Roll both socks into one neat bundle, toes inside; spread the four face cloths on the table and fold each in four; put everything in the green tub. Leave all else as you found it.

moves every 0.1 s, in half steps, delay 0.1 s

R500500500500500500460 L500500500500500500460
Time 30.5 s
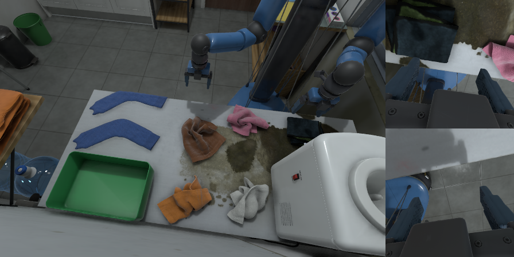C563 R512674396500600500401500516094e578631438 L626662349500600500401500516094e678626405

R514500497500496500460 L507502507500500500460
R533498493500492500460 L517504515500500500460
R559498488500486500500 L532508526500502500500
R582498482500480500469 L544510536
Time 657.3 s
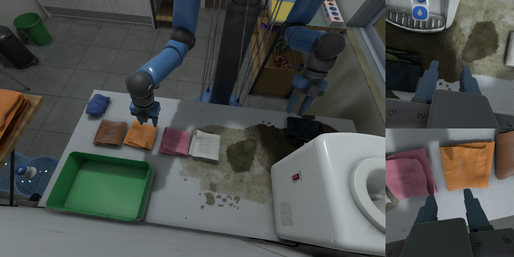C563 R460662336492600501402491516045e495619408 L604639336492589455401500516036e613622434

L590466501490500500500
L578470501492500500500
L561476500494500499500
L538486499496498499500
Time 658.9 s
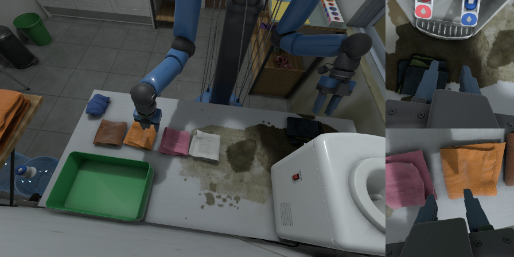C563 R460675336492600501402491516045e495631408 L626645336492585447401500516036e607634433

R500536500e500542502 L500536500e500542498
R500530500e500542500 L500532500e501542494
R500516500e500530500 L500516500e503530493
hold
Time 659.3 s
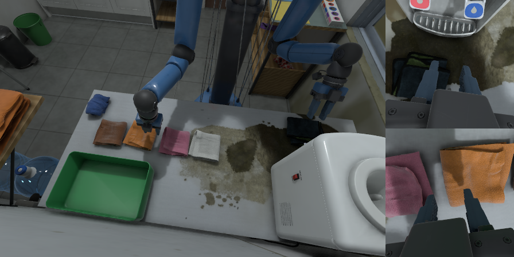C563 R460682336492600501402491516045e495639408 L626651336492585447401500516036e608642431

hold
hold
hold
R522500496500500502503
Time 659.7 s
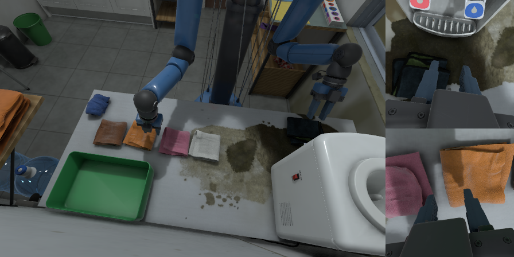C563 R460681336491600501402491516045e495639408 L626651336492585447401500516036e608642431

R545500491
R571500488500500502500
R589500484501500504500
R597500483501500504500
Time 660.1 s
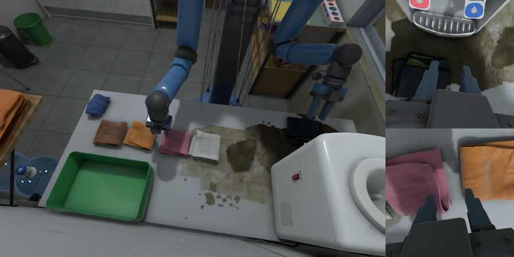C563 R471682334490599502402490516048e498639408 L626651336492585447401500516036e608642431

R596500481501500504500
R596500481499500504500
R596498481499500504500
R596498481501500504500
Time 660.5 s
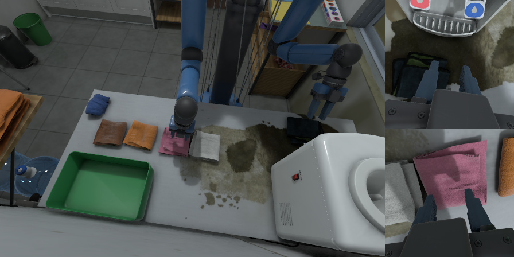C563 R493682330485599502402485516048e504639407 L626651336492585447401500516036e608642431

R596500481
R595502483501500504500
R595504483501500506500
R594512481
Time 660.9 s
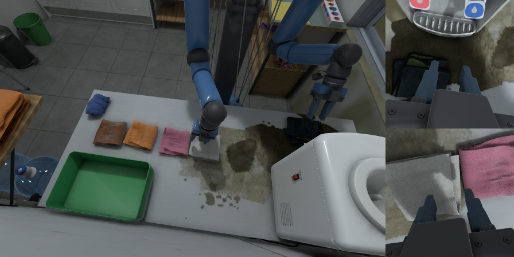C563 R514682325482598503403481516048e511637403 L626651336492585447401500516036e608642431

R589522484500500502500
R569528488
R546526493500500500500
R522516496500500500500
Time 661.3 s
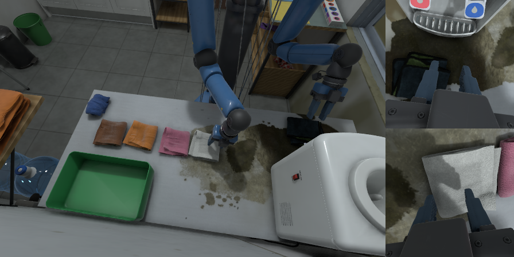C563 R531687322479598503404479516048e518634397 L626651336492585447401500516036e608642431

R506504499
hold
hold
R500508500
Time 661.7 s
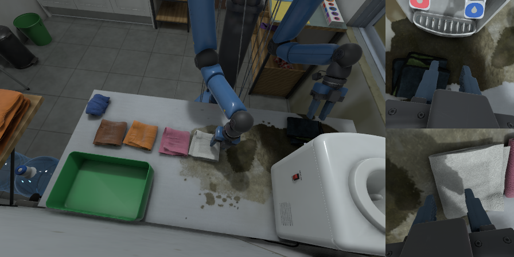C563 R533688322479598503404479516048e519634396 L626651336492585447401500516036e608642431

R500520500
R500532500
R500538500
R500532500
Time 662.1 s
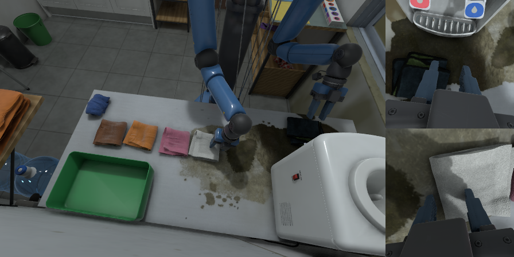C563 R533693322479598503404479516048e519634396 L626651336492585447401500516036e608642431

R500522500
R500512500
hold
hold
